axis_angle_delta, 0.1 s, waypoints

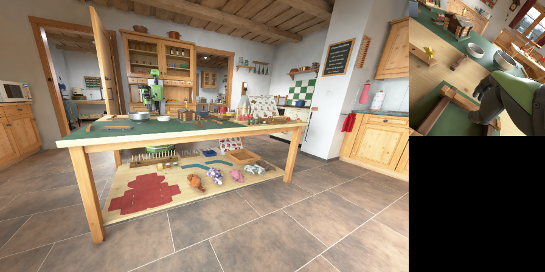R 706 -118 824, -2 3 -100, 100 5 -2, 32, tips 15 23 124, 24 70 126, 6 70 125, -10 40 66. Base. Camera 2455 -114 988, -90 35 -27, 36 93 2

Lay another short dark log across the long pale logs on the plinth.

position: 0.0 0.0 2.8; rotation: 0.23 0.96 0.18 0.2; gripper: 3.2; thumb: 0.0 -0.1 0.0; index: 0.0 0.0 0.0; middle: 0.0 0.0 0.0; ring: 0.0 0.1 0.0
base: 0.0 0.0 0.0
